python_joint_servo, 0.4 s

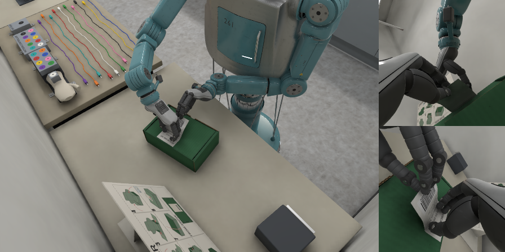R joints 57 14 -51 75 69 -69 -50, 533 -3 896, 14 4 -99, 2 100 5, 30, tips 15 24 124, 21 69 125, 4 69 125. L joints 8 1 -55 91 76 60 -83, 464 -8 923, 92 6 -38, -38 -3 -92, 0, tips 15 -41 124, 21 -53 125, 4 -54 124. Torso joints 325. Base. Camera 864 461 1700, -40 -43 -81, -65 75 -8
right.servo_j([0.998, 0.242, -0.893, 1.316, 1.210, -1.199, -0.879])
right.gripper.move(0.030)
right.move_thumb(0.015, 0.024, 0.124)
right.move_index(0.021, 0.069, 0.125)
right.move_middle(0.004, 0.069, 0.125)
left.servo_j([0.138, 0.017, -0.966, 1.594, 1.320, 1.044, -1.447])
left.gripper.move(0.000)
left.move_thumb(0.015, -0.041, 0.124)
left.move_index(0.021, -0.053, 0.125)
left.move_middle(0.004, -0.054, 0.124)
torso.move(0.325)
base.move(0.000, 0.000, 0.000)

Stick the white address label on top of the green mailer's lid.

right.servo_j([0.988, 0.236, -0.896, 1.291, 1.208, -1.183, -0.902])
right.gripper.move(0.023)
right.move_thumb(0.016, 0.030, 0.123)
right.move_index(0.021, 0.066, 0.125)
right.move_middle(0.004, 0.067, 0.125)
left.servo_j([0.160, 0.025, -1.007, 1.479, 1.221, 1.128, -1.303])
left.gripper.move(0.001)
left.move_thumb(0.015, -0.052, 0.120)
left.move_index(0.020, -0.046, 0.122)
left.move_middle(0.005, -0.050, 0.123)
